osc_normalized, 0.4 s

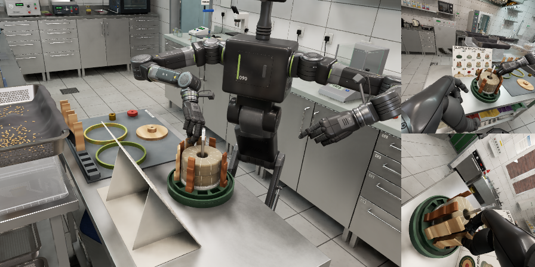R 447 -94 163, 32 -11 -94, 57 81 10, 3, tips 16 37 124, 25 54 126, 6 56 125, -10 43 56, -22 42 51. L 431 317 293, -35 -62 -70, -87 49 0, 43, tips 15 -7 124, 15 -86 125, 6 -44 74, -10 -40 66, -22 -39 59. Base. Camera 1427 405 741, -81 -38 -45, -45 89 5

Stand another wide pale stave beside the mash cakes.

[0.000, 0.003, 0.042, 0.000, 0.000, 0.000, 0.83, -0.023, -0.152, 0.059, 0.019, 0.092, 0.032, 0.000, 0.079, 0.034, 0.000, 0.000, 0.000, 0.000, 0.000, 0.000, -0.002, 0.000, 0.001, 0.000, 0.000, 0.000, 0.11, 0.000, 0.000, 0.000, 0.000, 0.000, 0.000, 0.000, 0.000, 0.000, 0.000, 0.000, 0.000, 0.000, 0.000, 0.000, 0.000, 0.000, 0.000]
